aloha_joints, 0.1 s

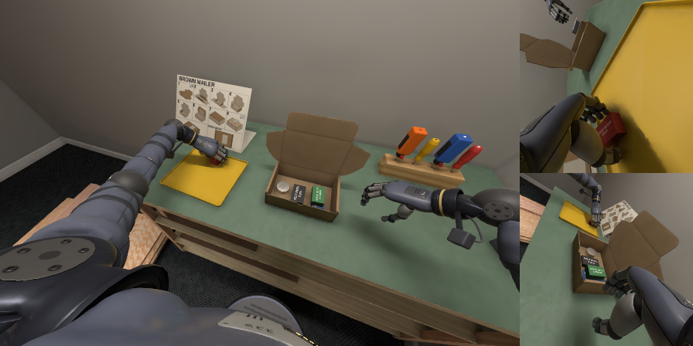R joints 23 52 -17 116 82 -71 -25, 474 -209 1024, 8 15 -98, 49 85 18, 49, tips 15 14 124, 21 79 125, 4 79 126, -12 79 121, -27 82 109. L joints 47 42 -26 45 92 -82 -120, 619 417 902, 40 -6 -91, 6 100 -3, 62, tips 15 -8 124, 21 -85 125, 4 -85 125, -13 -85 122, -28 -88 109. Torso joints 766. Base. Head 19 49. Camera 124 26 1474, 62 22 -75, 33 -94 0
[0.817, 0.741, -0.459, 0.785, 1.609, -1.425, -2.094, 0.64, 0.015, -0.008, 0.124, 0.021, -0.085, 0.125, 0.004, -0.085, 0.125, -0.013, -0.085, 0.122, -0.028, -0.088, 0.109, 0.408, 0.907, -0.299, 2.026, 1.430, -1.234, -0.440, 0.51, 0.015, 0.014, 0.124, 0.021, 0.079, 0.125, 0.004, 0.079, 0.126, -0.012, 0.079, 0.121, -0.027, 0.082, 0.109, 0.766, 0.000, 0.000, 0.000, 0.335, 0.849]

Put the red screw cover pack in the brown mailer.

[0.818, 0.741, -0.460, 0.786, 1.609, -1.425, -2.093, 0.57, 0.015, -0.013, 0.124, 0.021, -0.080, 0.125, 0.004, -0.080, 0.125, -0.013, -0.080, 0.122, -0.028, -0.083, 0.109, 0.409, 0.906, -0.299, 2.026, 1.430, -1.234, -0.440, 0.51, 0.015, 0.014, 0.124, 0.021, 0.079, 0.125, 0.004, 0.079, 0.126, -0.012, 0.080, 0.121, -0.028, 0.082, 0.109, 0.766, 0.000, 0.000, 0.000, 0.334, 0.849]
